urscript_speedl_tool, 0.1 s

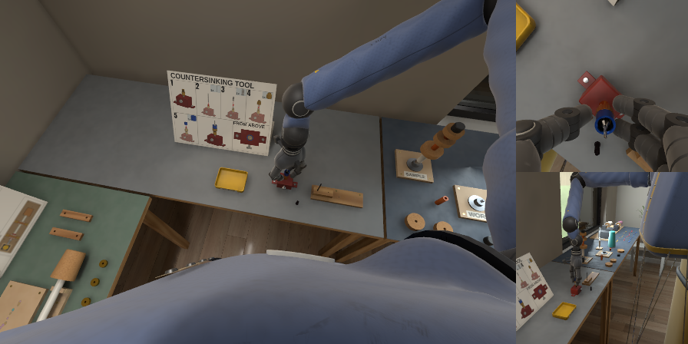R 103 828 417, 0 100 0, 87 0 50, 22, tips 0 -23 176, 15 22 178, -15 22 178. Camera 915, 0 89 46, 100 0 0

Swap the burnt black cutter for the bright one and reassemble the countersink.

speedl(in_tool([-0.006, -0.002, 0.003, 0.02, 0.02, -1.85]), a=5)
rq_move(218)
set_thumb([0.000, 0.000, 0.000])
set_index([0.000, 0.000, 0.000])
set_middle([0.000, 0.000, 0.000])
